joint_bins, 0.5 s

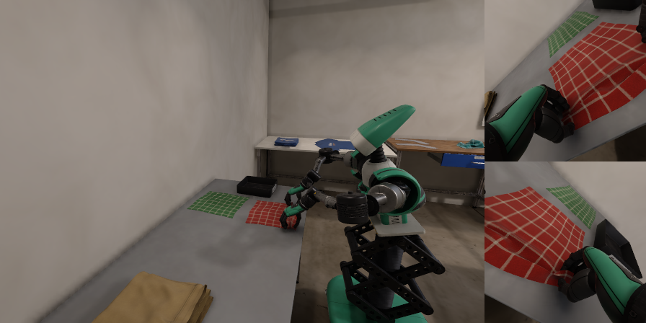R joints 96 53 -96 131 42 -80 87, 467 -110 13, 0 1 -100, 100 -5 0, 14, tips 16 37 121, 21 64 123, 4 68 123, -12 68 122, -28 70 110. L joints 115 53 -115 132 46 -68 87, 471 118 15, 1 0 -100, -100 6 -1, 29, tips 15 -26 124, 21 -69 125, 4 -72 125, -12 -69 122, -28 -71 109. Torso joints 165. Base. Camera 447 1224 681, 23 -93 -29, -97 -24 -1

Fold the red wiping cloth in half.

127 128 127 129 123 128 130 0 128 133 127 128 122 127 128 122 127 128 122 128 128 122 128 127 129 127 129 124 128 129 0 129 115 123 128 138 125 128 136 126 128 134 128 128 134 128 128 128 128 128
